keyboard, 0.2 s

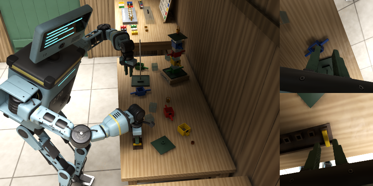R -30 1141 1040, -1 100 0, 7 0 -100, 27. L -86 997 1496, 0 100 -1, -83 0 56, 27. Base. Camera 1968, -1 61 79, 100 1 0

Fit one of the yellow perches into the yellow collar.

R> f4
